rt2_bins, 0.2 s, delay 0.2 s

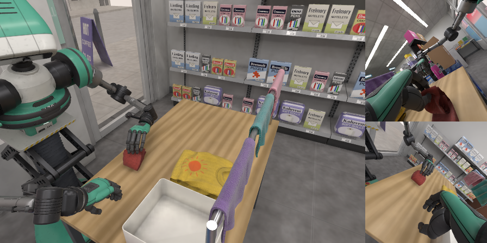R 585 -175 97, -1 18 -98, -9 98 18, 35, tips 15 22 124, 21 72 125, 4 72 125, -13 72 121, -27 75 110. L 482 80 70, 19 -69 -70, -20 67 -72, 4, tips 15 -40 123, 21 -58 125, 4 -59 125, -13 -54 121, -27 -56 109. Base. Camera 1003 -428 666, -40 74 -55, 88 47 -2

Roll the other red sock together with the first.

0 128 128 128 128 128 128 162 128 128 128 128 128 128 128 128 128 128 128 128 128 128 128 125 135 125 128 129 132 255 128 128 128 128 128 128 128 128 128 128 128 128 128 128 128 128 128 128
